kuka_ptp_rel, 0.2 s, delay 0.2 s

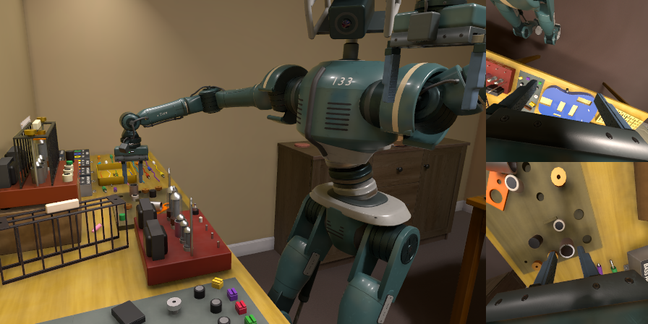R joints 67 74 -79 68 -91 77 -78, 434 -575 60, 0 1 -100, 95 -32 0, 40. L joints 23 126 11 122 -42 99 -148, 252 332 408, 0 0 -100, 0 100 0, 110. Torso joints 416. Base. Camera 767 612 437, -54 -80 -25, -83 56 2

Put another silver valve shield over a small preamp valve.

R: PTP_REL {A1 -0.78, A2 -0.45, A3 -0.17, A4 -0.64, A5 0.15, A6 -0.96, A7 -0.23}
